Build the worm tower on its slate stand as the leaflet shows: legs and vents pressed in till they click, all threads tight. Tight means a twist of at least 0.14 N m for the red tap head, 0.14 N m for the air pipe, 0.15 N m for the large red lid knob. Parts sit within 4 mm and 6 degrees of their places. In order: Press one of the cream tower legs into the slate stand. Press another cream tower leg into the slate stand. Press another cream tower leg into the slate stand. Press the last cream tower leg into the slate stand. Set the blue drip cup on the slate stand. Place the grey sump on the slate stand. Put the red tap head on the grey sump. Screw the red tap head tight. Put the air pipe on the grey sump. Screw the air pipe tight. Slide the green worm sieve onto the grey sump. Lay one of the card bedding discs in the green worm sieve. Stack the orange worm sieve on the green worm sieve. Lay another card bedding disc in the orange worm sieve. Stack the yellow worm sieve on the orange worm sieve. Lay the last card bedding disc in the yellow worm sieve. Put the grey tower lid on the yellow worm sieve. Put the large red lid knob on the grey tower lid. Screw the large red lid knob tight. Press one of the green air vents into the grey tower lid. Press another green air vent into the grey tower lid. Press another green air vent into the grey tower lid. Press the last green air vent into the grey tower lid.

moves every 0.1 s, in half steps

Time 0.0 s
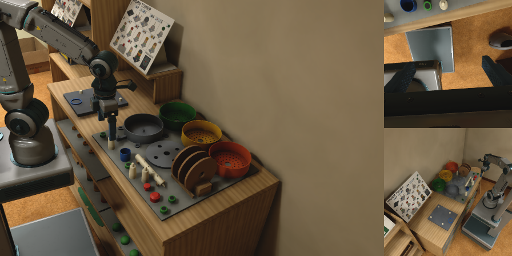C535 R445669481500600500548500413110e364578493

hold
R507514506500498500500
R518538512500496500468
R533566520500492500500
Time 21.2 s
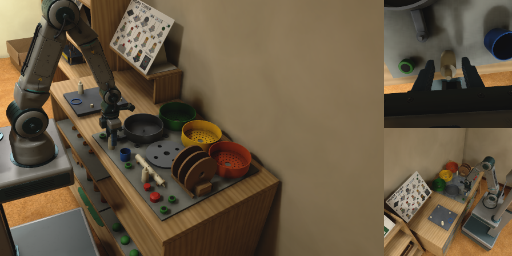C535 R437726535500600499554500416044e405585517

R500552500
R500528500
hold
hold
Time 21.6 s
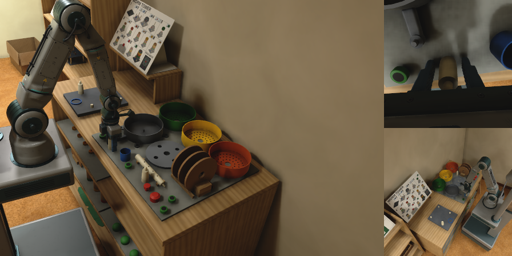C535 R437731535500600500554500416044e412589521

R500498500500500500471
hold
hold
hold
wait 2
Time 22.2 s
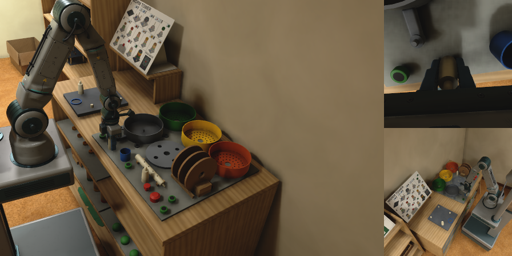C535 R437731535500600499554500416027e412589521

R499472503
R497446512
R490428537
R486434567
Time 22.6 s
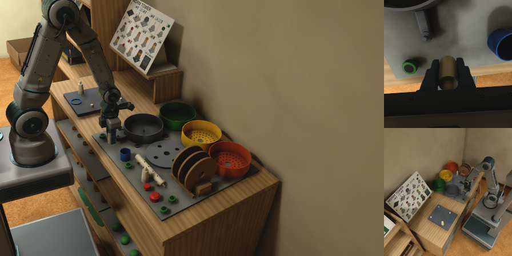C535 R437724536500600500554500416027e403585517

R481452591
R476472605
R477488611
R477498611
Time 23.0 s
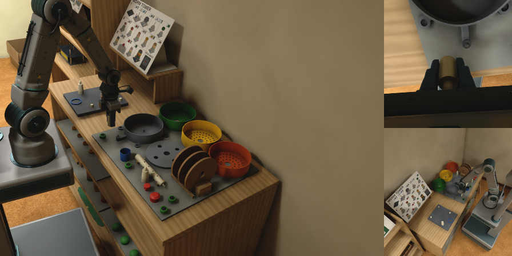C535 R432715558500600499554499416027e397584522

R477504611
R475506612
R475506612
R474506610
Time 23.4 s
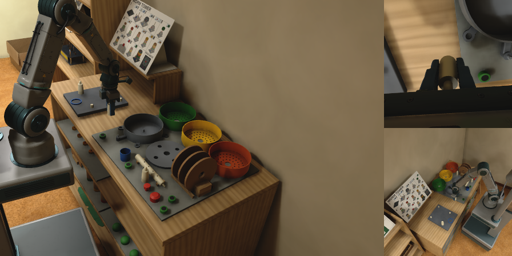C535 R428716580500600499554499416027e397589534

R477506611e491532565
R477506611503500501500e489534564
R477506611e491538563
R476506609e494542560
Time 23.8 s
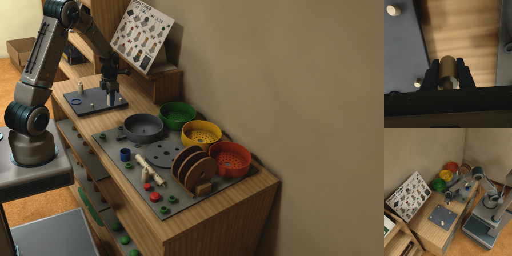C535 R423717603500600499554500416027e396596547

R477506611
R477506611
R477506611
R476506609
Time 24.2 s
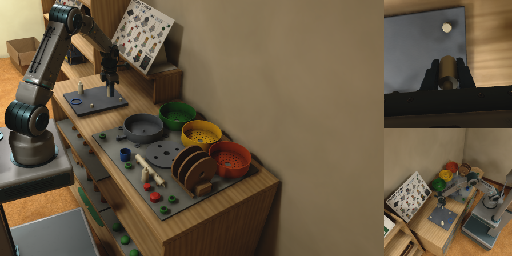C535 R418719626500600499554500416027e394607560

R476506609
R477506611
R477506611
R477506606
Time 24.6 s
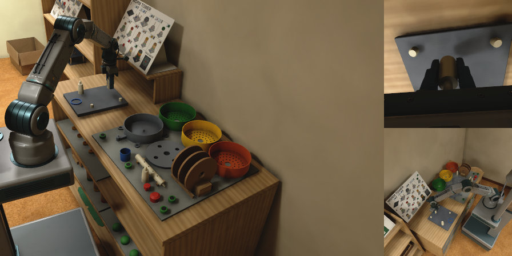C535 R414720648500600499554500416027e392621573

R480504589
R486504567
R495502537
R498500514
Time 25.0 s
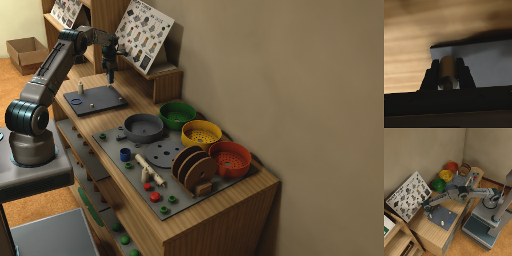C535 R411721662500600500554500416027e391636581

hold
hold
hold
R499500498
R498502495
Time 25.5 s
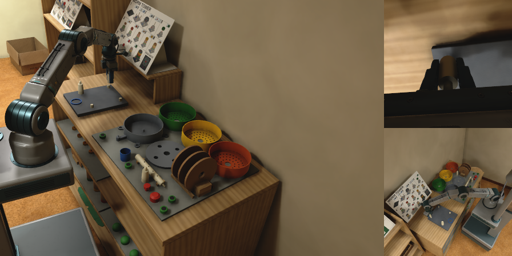C535 R410721663500600500554500416027e391636580

R495504493
R492504492
R492506492
R495508493
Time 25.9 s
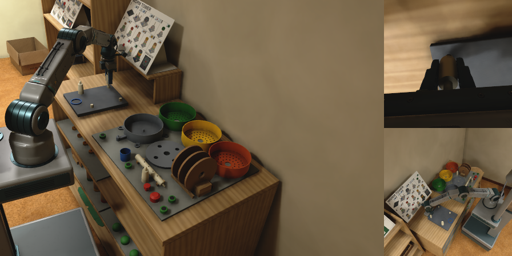C535 R409722661500600500554500416027e391634580

R498510495
R499510498
R500512500
R500512500
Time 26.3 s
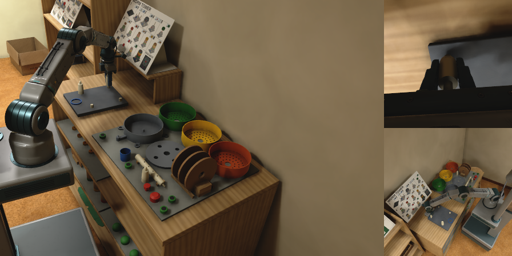C535 R409724661500600500554500416027e391635580

R500512500
R500510500
R500512500
R500510500
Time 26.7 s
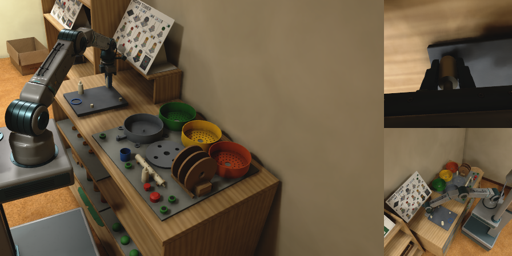C535 R409726661500600500554500416027e391636581

R499510498
R500512500
R500512500
R500514500
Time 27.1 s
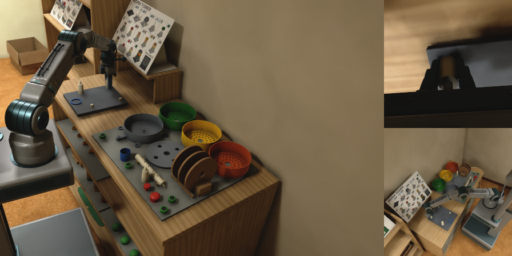C535 R409728661500600500554500416027e391637581

R500518500
R500524500
R500528500
R501500502
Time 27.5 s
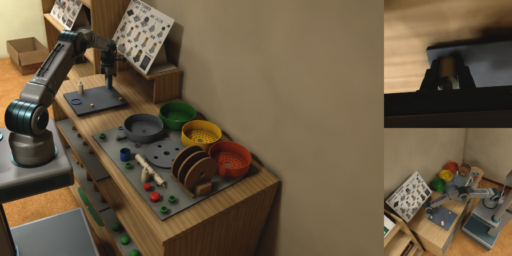C535 R409728661500600500554500416027e391637581

R500500500
hold
hold
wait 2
R499498498
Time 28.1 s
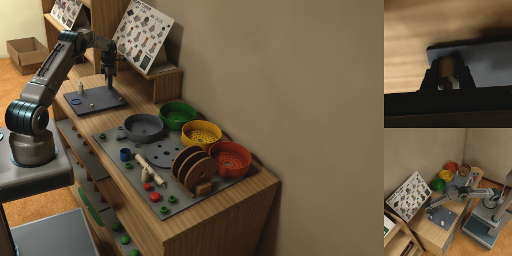C535 R409728661500600500554500416027e391637581

R499496498
hold
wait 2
R500498500
R500500500500500500517
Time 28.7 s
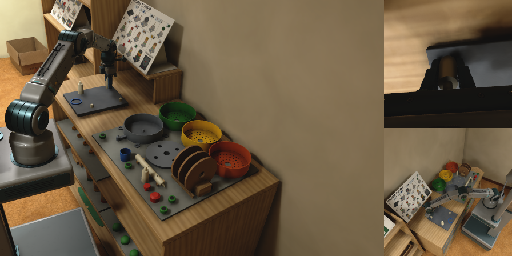C535 R409728661500600500554500416027e391637581

hold
hold
hold
R502496499
R502472499
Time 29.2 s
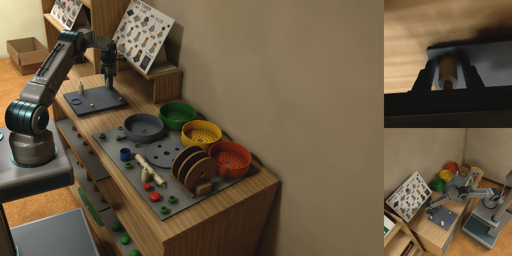C535 R409728661500600500554500416044e391637581

R503442497
R506412484
R514402468500498500500
R523410444
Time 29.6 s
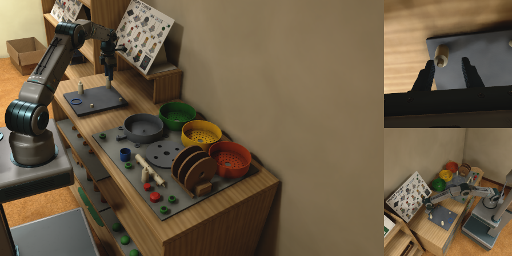C535 R411711657500600500555500416044e391627576

R532428423500496500500
R539450406500496500500
R542466396500494500500
R545480393498494501500
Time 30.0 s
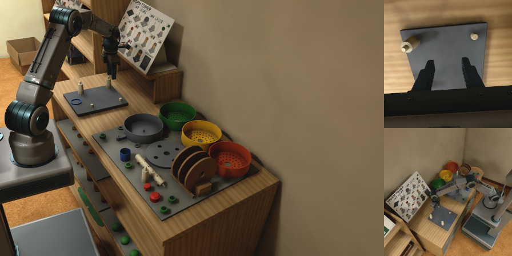C535 R418701637500600501558501418044e393609562

R545488393498494501500
R545496393498494501500
R545500393
R545504393499496498500
